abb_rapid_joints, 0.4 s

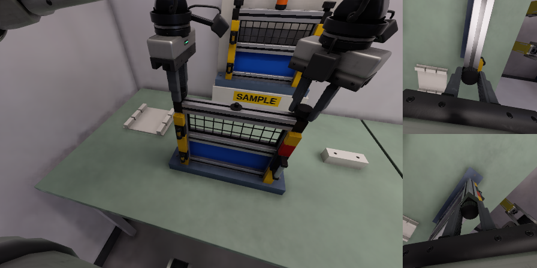R joints 132 29 -118 98 -54 81 97, 424 -116 291, -1 0 -100, -64 -76 0, 30. L joints 114 40 -94 100 -70 98 -31, 423 155 292, 0 0 -100, -100 5 0, 30. Torso joints 404. Base. Head 15 45. Camera 118 21 480, 68 18 -71, 26 -97 0
T_ROB_R: MoveAbsJ [132.1,28.6,-118.5,98.0,-54.1,81.2,97.3], vmax, fine, tool0;
T_ROB_R: g_MoveTo 29.8;
T_ROB_L: MoveAbsJ [114.1,39.6,-94.1,100.5,-69.7,97.5,-31.2], vmax, fine, tool0;
T_ROB_L: g_MoveTo 30.4;
Set_torso [404.4];
Set_base [0.0,0.0,0.0];
Set_head [14.9,45.0];

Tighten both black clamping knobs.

T_ROB_R: MoveAbsJ [138.4,25.1,-127.2,98.3,-47.8,75.5,145.0], vmax, fine, tool0;
T_ROB_R: g_MoveTo 0.1;
T_ROB_L: MoveAbsJ [110.1,39.7,-89.2,100.4,-72.0,100.4,-82.6], vmax, fine, tool0;
T_ROB_L: g_MoveTo 0.0;
Set_base [0.1,0.0,0.0];
